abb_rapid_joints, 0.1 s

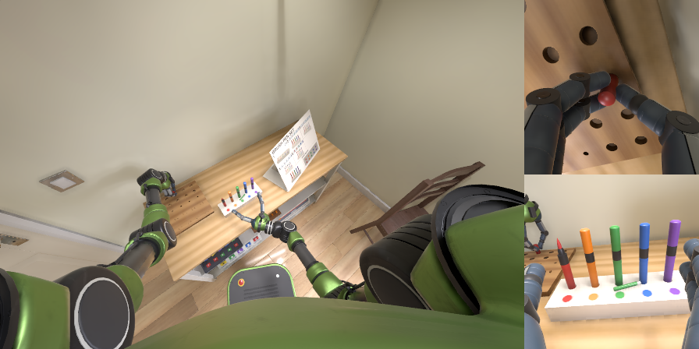R joints -17 -16 80 110 -56 -33, 457 10 132, 89 46 0, 46 -89 0, 126, tips 0 -75 145, 12 74 147, -12 74 147. L joints 22 28 51 19 -47 146, 632 422 42, -8 1 -100, 100 -5 -8, 3, tips 0 11 144, 12 -10 146, -12 -9 146. Torso joints 747. Base. Camera 103 -9 939, 53 -8 -84, -15 -99 0
T_ROB_R: MoveAbsJ [-16.9,-16.4,80.0,110.1,-55.6,-32.8], vmax, fine, tool0;
T_ROB_R: g_MoveTo 126.1;
T_ROB_R: Set_thumb [0.0,-74.9,145.4];
T_ROB_R: Set_index [11.5,74.2,146.6];
T_ROB_R: Set_middle [-11.5,73.8,146.7];
T_ROB_L: MoveAbsJ [22.1,27.9,50.9,19.1,-47.3,146.0], vmax, fine, tool0;
T_ROB_L: g_MoveTo 3.5;
T_ROB_L: Set_thumb [0.0,11.1,144.1];
T_ROB_L: Set_index [11.5,-9.7,146.3];
T_ROB_L: Set_middle [-11.5,-9.3,146.2];
Set_torso [747.1];
Set_base [0.0,0.0,0.0];

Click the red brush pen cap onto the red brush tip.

T_ROB_R: Set_thumb [0.0,-75.1,145.3];
T_ROB_R: Set_middle [-11.5,74.2,146.5];
T_ROB_L: MoveAbsJ [21.7,25.4,59.8,17.4,-53.5,148.6], vmax, fine, tool0;
T_ROB_L: g_MoveTo 0.0;
T_ROB_L: Set_thumb [0.0,1.4,139.8];
T_ROB_L: Set_index [11.5,0.2,142.3];
T_ROB_L: Set_middle [-11.5,-1.2,142.7];
Set_base [-0.1,-0.2,0.0];
